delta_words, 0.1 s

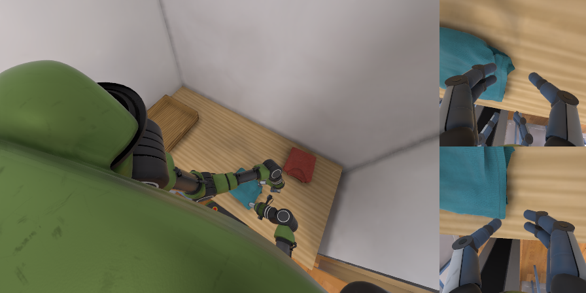R 209 914 67, -4 99 12, 88 9 -47, 37, tips 0 -28 145, 12 26 146, -12 26 147. L 283 913 188, -12 99 -3, 87 9 -49, 54, tips 0 36 145, 12 -35 147, -12 -35 147. Base. Camera 991, 0 89 45, 100 0 0

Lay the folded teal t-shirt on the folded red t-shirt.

R left 5 away 4 open 1t500500500i500501500m500501500 L left 1 down 1 away 3 cw 3 open 6t500503500i500497500m500497500 B500500500
